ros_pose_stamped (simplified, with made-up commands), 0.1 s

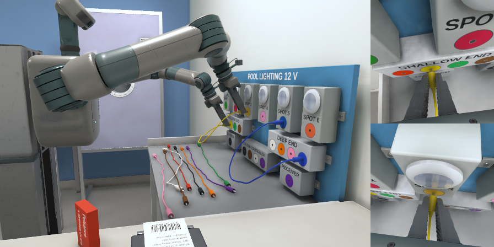R 748 70 242, 51 6 -86, -2 -100 -8, 14. L 750 268 148, 51 -2 -86, -3 -100 0, 14. Base. Camera 259 -982 388, 21 96 -18, 98 -21 0
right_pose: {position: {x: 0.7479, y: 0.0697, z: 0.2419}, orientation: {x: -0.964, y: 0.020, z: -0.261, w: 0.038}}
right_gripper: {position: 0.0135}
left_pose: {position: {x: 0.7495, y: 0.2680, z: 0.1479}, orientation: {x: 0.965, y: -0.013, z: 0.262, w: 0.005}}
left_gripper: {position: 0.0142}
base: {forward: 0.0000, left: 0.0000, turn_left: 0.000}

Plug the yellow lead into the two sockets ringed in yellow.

right_pose: {position: {x: 0.7649, y: 0.0689, z: 0.2419}, orientation: {x: -0.957, y: 0.018, z: -0.286, w: 0.038}}
right_gripper: {position: 0.0002}
left_pose: {position: {x: 0.7664, y: 0.2681, z: 0.1477}, orientation: {x: 0.958, y: -0.013, z: 0.287, w: 0.006}}
left_gripper: {position: 0.0002}
base: {forward: -0.0004, left: 0.0000, turn_left: 0.000}
